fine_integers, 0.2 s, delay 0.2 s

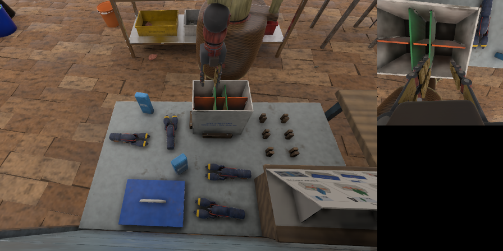R 414 -4 240, 1 -1 -100, 40 -92 1, 46. Base. Camera 951 101 821, -44 -18 -88, -32 95 -4
41351,-407,23979,30685,6442,71,4604,0,0,0

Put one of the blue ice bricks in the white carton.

44477,-12355,24082,28656,12822,-34,4600,-5,4,2
